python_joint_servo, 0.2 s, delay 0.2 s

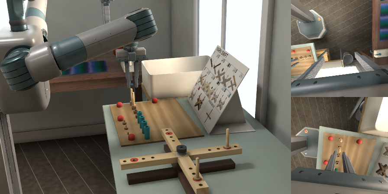R joints 107 -2 -101 95 -74 77 4, 491 145 128, 0 0 -100, 100 0 0, 23. L joints 2 118 13 103 121 -97 18, 424 542 345, 0 0 -100, 0 100 0, 128. Torso joints 623. Base. Camera 267 -1494 673, 16 93 -34, 98 -18 -4
right.servo_j([1.862, -0.043, -1.764, 1.664, -1.299, 1.346, 0.075])
right.gripper.move(0.023)
left.servo_j([0.030, 2.063, 0.233, 1.795, 2.112, -1.691, 0.311])
left.gripper.move(0.128)
torso.move(0.623)
base.move(0.000, 0.000, 0.000)

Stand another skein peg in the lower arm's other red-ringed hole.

right.servo_j([1.848, -0.042, -1.776, 1.669, -1.314, 1.334, 0.080])
